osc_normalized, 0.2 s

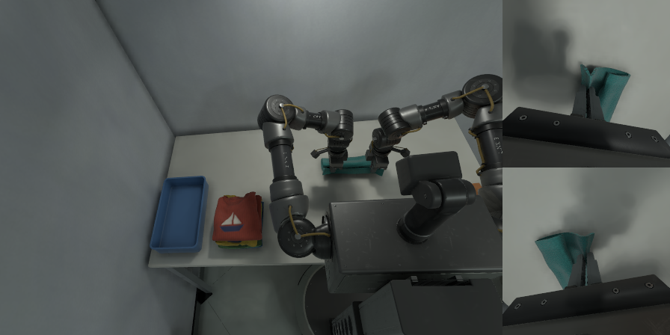R 449 -80 60, 0 0 -100, -100 6 0, 6. L 459 82 62, 0 0 -100, 100 -6 0, 4. Base. Camera -182 278 1074, 55 13 -83, 1 -99 -14

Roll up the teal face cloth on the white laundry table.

[0.016, -0.003, 0.169, 0.000, 0.000, 0.000, 0.87, 0.012, -0.002, 0.169, -0.001, -0.002, 0.006, 0.98, 0.000, 0.000, 0.000]
